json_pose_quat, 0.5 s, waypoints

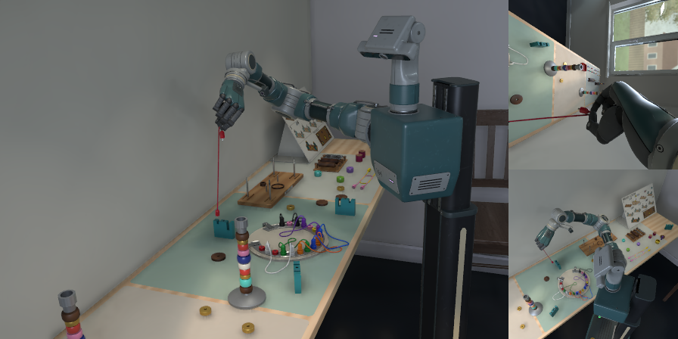R 526 -132 367, 64 12 -76, -17 98 1, 0, tips 18 39 106, 19 50 108, 7 45 62, -11 43 55, -23 42 51. Base. Camera 679 1215 699, -17 -93 -32, -98 20 -6
{"arm": {"position": [0.526, -0.132, 0.367], "rotation": [0.344, -0.079, 0.935, 0.037], "gripper": 0.000, "thumb": [0.018, 0.039, 0.106], "index": [0.019, 0.050, 0.108], "middle": [0.007, 0.045, 0.062], "ring": [-0.011, 0.043, 0.055], "little": [-0.023, 0.042, 0.051]}, "base": [0.000, 0.000, 0.000]}

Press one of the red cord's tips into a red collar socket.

{"arm": {"position": [0.523, -0.095, 0.361], "rotation": [0.378, -0.275, 0.876, 0.123], "thumb": [0.021, 0.062, 0.089], "index": [0.024, 0.028, 0.088], "little": [-0.022, 0.042, 0.051]}}
